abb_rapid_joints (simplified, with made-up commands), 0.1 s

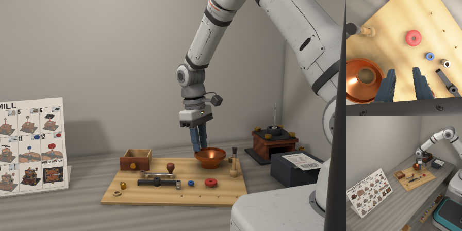R joints -17 39 103 -5 46 163, 555 134 123, -10 -9 -99, -60 80 -1, 27. Torso joints 512. Base. Camera -391 449 488, 94 -23 -26, -25 -97 -3
MoveAbsJ [-16.5,38.8,102.7,-4.6,45.7,163.0], v10, fine, tool0;
g_MoveTo 27.1;
Set_torso [512.3];
Set_base [0.0,0.0,0.0];

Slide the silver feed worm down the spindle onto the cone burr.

MoveAbsJ [-22.3,39.3,104.2,-4.3,44.8,163.6], v300, fine, tool0;
Set_base [-0.1,0.0,0.0];
